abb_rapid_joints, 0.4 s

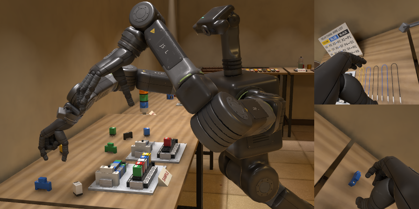R joints 108 9 -102 70 68 -84 90, 635 -45 119, -1 0 -100, 88 -47 0, 31, tips 15 15 124, 15 79 125, 6 44 74, -10 40 66, -21 39 59. L joints 104 45 -50 103 73 -112 48, 487 233 337, 0 0 -100, -100 0 0, 96, tips 15 12 123, 21 -106 124, 4 -106 125, -13 -107 122, -28 -104 102. Torso joints 222. Base. Camera 574 1070 502, -24 -95 -20, -97 25 -3
T_ROB_R: MoveAbsJ [108.2,9.4,-102.4,70.1,67.6,-83.6,90.4], vmax, fine, tool0;
T_ROB_R: g_MoveTo 31.3;
T_ROB_R: Set_thumb [14.7,15.0,124.4];
T_ROB_R: Set_index [15.0,78.6,125.5];
T_ROB_R: Set_middle [6.1,43.9,74.0];
T_ROB_R: Set_ring [-9.8,40.3,65.6];
T_ROB_R: Set_little [-21.2,38.9,59.5];
T_ROB_L: MoveAbsJ [104.5,44.9,-49.9,102.9,73.3,-111.7,47.7], vmax, fine, tool0;
T_ROB_L: g_MoveTo 96.0;
T_ROB_L: Set_thumb [15.1,12.0,123.1];
T_ROB_L: Set_index [21.1,-105.7,124.2];
T_ROB_L: Set_middle [4.0,-106.2,125.3];
T_ROB_L: Set_ring [-12.5,-106.9,121.5];
T_ROB_L: Set_little [-28.1,-104.4,102.2];
Set_torso [222.0];
Set_base [0.0,0.0,0.0];

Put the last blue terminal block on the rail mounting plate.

T_ROB_R: MoveAbsJ [103.0,5.7,-105.1,56.0,66.3,-76.1,85.4], vmax, fine, tool0;
T_ROB_R: g_MoveTo 31.7;
T_ROB_R: Set_thumb [14.8,15.1,124.4];
T_ROB_R: Set_middle [5.9,44.1,73.5];
T_ROB_R: Set_ring [-9.8,40.2,65.2];
T_ROB_R: Set_little [-21.1,39.6,58.6];
T_ROB_L: MoveAbsJ [104.3,45.0,-49.9,103.1,73.4,-111.6,47.8], vmax, fine, tool0;
Set_torso [223.1];
Set_base [-0.1,-0.1,0.0];
